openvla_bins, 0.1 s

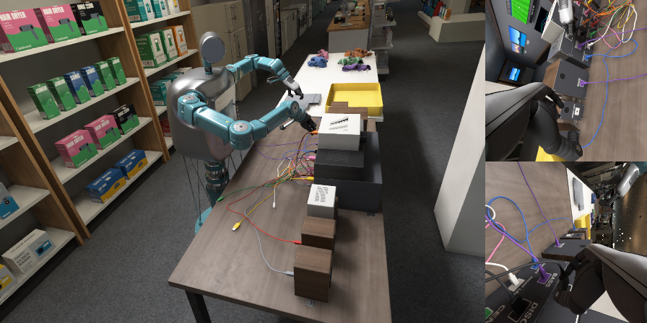R 358 -139 1386, 68 71 18, 29 -49 82, 6, tips 19 32 107, 18 61 109, 7 45 63. L 321 -373 1682, 39 65 65, -61 -35 71, 33, tips 15 -14 108, 15 -80 110, 7 -43 74. Base. Camera 830, -12 -84 -52

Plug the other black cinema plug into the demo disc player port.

130 129 127 128 128 128 0 128 128 128 128 128 128 128 128 128 128 137 114 136 145 126 88 128 128 128 128 128 128 128 128 128 128 128 128
